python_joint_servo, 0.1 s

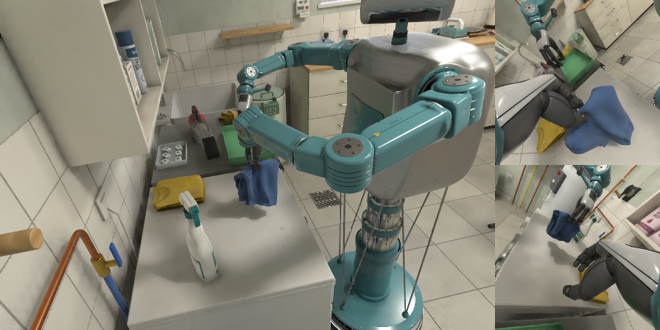R joints 76 72 -78 103 116 -49 -48, 463 -270 1043, 7 16 -98, 41 89 17, 44, tips 15 18 124, 21 76 125, 4 76 125. L joints 83 22 -80 85 98 -62 -33, 475 -9 1042, 0 0 -100, 1 100 0, 1, tips 15 -32 125, 22 -48 125, 2 -48 125. Torso joints 374. Base. Camera 578 795 1555, -8 -84 -53, -98 16 -10
right.servo_j([1.329, 1.249, -1.363, 1.791, 2.030, -0.863, -0.839])
right.gripper.move(0.044)
right.move_thumb(0.015, 0.018, 0.124)
right.move_index(0.021, 0.076, 0.125)
right.move_middle(0.004, 0.076, 0.125)
left.servo_j([1.452, 0.382, -1.403, 1.480, 1.715, -1.082, -0.578])
left.gripper.move(0.001)
left.move_thumb(0.015, -0.032, 0.125)
left.move_index(0.022, -0.048, 0.125)
left.move_middle(0.002, -0.048, 0.125)
torso.move(0.374)
base.move(0.000, 0.000, 0.000)

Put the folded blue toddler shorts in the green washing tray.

right.move_thumb(0.015, 0.017, 0.124)
right.move_middle(0.004, 0.077, 0.125)
left.servo_j([1.453, 0.383, -1.404, 1.480, 1.716, -1.082, -0.578])
left.gripper.move(0.000)
left.move_thumb(0.019, -0.067, 0.109)
left.move_index(0.018, -0.026, 0.113)
left.move_middle(0.005, -0.037, 0.119)
